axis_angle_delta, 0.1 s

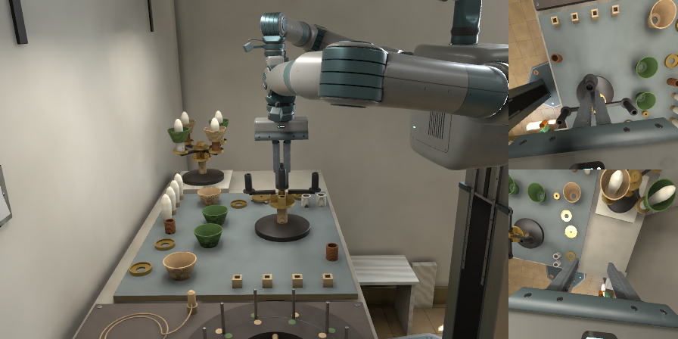R 461 -371 293, 0 1 -100, -11 -99 -1, 70. L 527 14 172, 0 -1 -100, 98 -20 0, 9. Base. Camera 760 1056 564, -15 -94 -31, -99 16 -3

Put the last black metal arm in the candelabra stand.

left position: 0.0 -0.1 -1.2; gripper: 0.0
base: 0.0 0.0 0.0
